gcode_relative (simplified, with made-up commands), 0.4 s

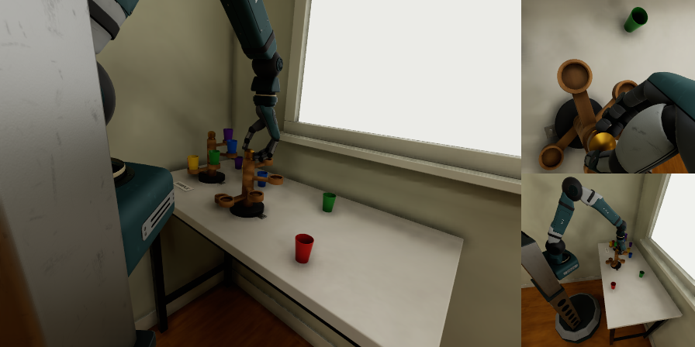R 470 -220 193, 11 59 -80, -13 -79 -60, 25, tips 15 27 125, 22 64 125, 5 70 125. Base. Camera -238 -230 367, 94 -3 -33, -1 -100 6

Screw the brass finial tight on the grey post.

G91 G1 X-1.4 Y0.1 Z-0.7 A0.2 B0.3 C-18.2 S9.5
M100 (thumb) 1.2 4.6 -2.1
M100 (index) 0.0 -2.8 -1.2
M100 (middle) 0.1 -2.8 -0.8
